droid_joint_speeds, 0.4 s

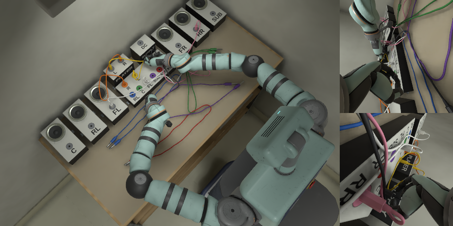R joints 85 33 -73 54 30 -26 1, 805 -110 80, 80 -34 -49, 40 92 1, 12, tips 14 22 90, 14 57 91, 6 37 62. L joints 98 50 -90 95 61 -52 39, 647 87 83, 41 29 -87, -58 82 0, 0, tips 14 -33 90, 17 -42 91, 5 -37 57. Torso joints 159. Base. Camera 216 390 1421, 23 -25 -94, -73 -68 0

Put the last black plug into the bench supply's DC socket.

[0.00, 0.00, 0.00, 0.00, 0.00, 0.00, 0.00, 0.84, 0.000, 0.000, 0.000, 0.000, 0.000, 0.000, 0.000, 0.000, 0.000, 0.02, -0.14, 0.00, -0.35, 0.13, 0.12, -0.23, 0.85, -0.001, 0.032, 0.002, -0.005, -0.043, 0.003, 0.000, 0.000, 0.011, 0.000, 0.000, 0.000, 0.000]
